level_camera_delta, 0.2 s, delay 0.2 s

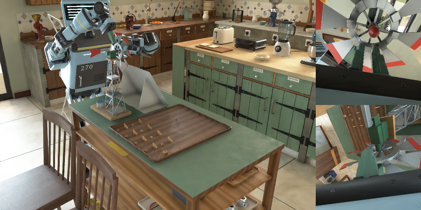R -255 359 1754, 36 82 -45, -51 57 64, 0. L -212 376 1778, -77 -1 -64, 64 0 -77, 17. Base. Camera 1692, 0 40 92, 100 1 0

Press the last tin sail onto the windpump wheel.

R456438503493497477539 L561509540514495488521 B500500500
